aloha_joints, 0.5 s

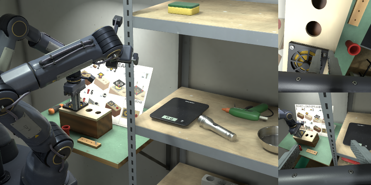R joints 5 -37 -10 105 23 70 128, 298 -284 480, 72 48 -50, 51 -86 -9, 110. L joints -32 39 -30 94 -1 53 114, 488 148 123, 0 0 -100, -96 -27 0, 14. Torso joints 479. Base. Camera -610 -1095 876, 72 57 -39, 62 -79 -2
[-0.558, 0.686, -0.530, 1.649, -0.025, 0.924, 1.981, 0.12, 0.089, -0.646, -0.178, 1.829, 0.406, 1.224, 2.232, 1.00, 0.479, 0.000, 0.000, 0.000]

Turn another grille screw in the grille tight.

[-0.503, 0.668, -0.449, 1.651, -0.091, 0.921, 1.717, 0.00, 0.089, -0.646, -0.178, 1.829, 0.406, 1.223, 2.231, 1.00, 0.479, 0.000, 0.000, 0.000]
